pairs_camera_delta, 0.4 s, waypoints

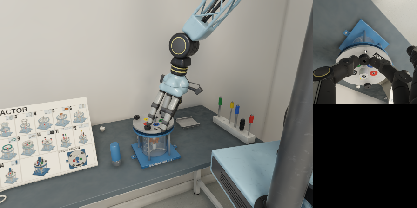R 52 43 774, -16 88 45, -52 31 -79, 18, tips 0 -23 175, 30 95 176, 0 18 177, -30 94 176. Base. Camera 535, -4 -93 -37

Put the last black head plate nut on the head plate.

position x=-1 y=+0 z=-2 rotation rx=-0.2 ry=-0.2 rz=+0.1 grip=-14 thumb thumb_x=+0 thumb_y=+7 thumb_z=-2 index index_x=+0 index_y=-2 index_z=+1 middle middle_x=+0 middle_y=-11 middle_z=-3 ring ring_x=+0 ring_y=+0 ring_z=+0 | base forward=+0 left=+0 turn_left=+0.0
